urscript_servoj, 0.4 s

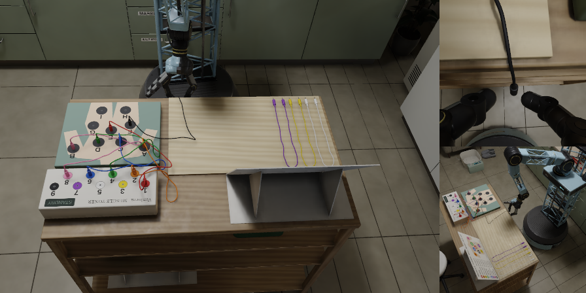R joints 17 67 1 134 0 -49 85, 519 -124 758, 45 -12 -89, -21 -98 2, 31, tips 0 -33 176, 30 122 159, 0 21 178, -30 125 157. Torso joints 654. Base. Camera 1691 -246 1970, -58 16 -80, 19 98 6
servoj([0.2929, 1.1732, 0.0219, 2.3449, 0.0063, -0.8565, 1.4807])
rq_move(203)
set_thumb([0.000, -0.033, 0.176])
set_index([0.030, 0.122, 0.159])
set_middle([0.000, 0.021, 0.178])
set_ring([-0.030, 0.125, 0.157])
set_torso([0.654])
set_base([0.000, 0.000, 0.0000])

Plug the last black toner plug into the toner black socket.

servoj([0.2830, 1.1625, 0.0236, 2.3452, 0.0306, -0.8394, 1.4825])
rq_move(217)
set_thumb([0.000, -0.025, 0.176])
set_index([0.030, 0.125, 0.157])
set_middle([0.000, 0.020, 0.178])
set_ring([-0.030, 0.126, 0.157])
set_base([0.000, 0.000, 0.0002])
